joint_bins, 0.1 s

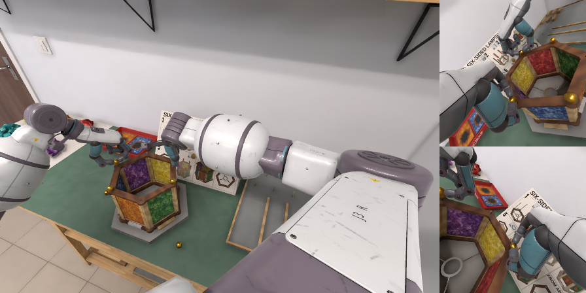R joints 74 44 -88 108 38 -54 54, 666 -63 192, 6 3 -100, 91 40 6, 4, tips 24 40 132, 27 73 134, 9 55 80. L joints 24 18 -10 113 -139 88 158, 608 133 202, 4 -4 -100, -69 72 -5, 4, tips 24 -40 133, 27 -72 135, 9 -55 79. Torso joints 568. Base. Camera 105 -287 723, 78 7 -62, 12 -99 5

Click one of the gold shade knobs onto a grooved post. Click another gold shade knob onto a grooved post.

128 128 128 128 128 128 128 0 128 128 128 128 128 128 128 128 128 128 128 128 128 128 128 128 0 128 128 128 128 128 128 128 128 128 128 128 128 128
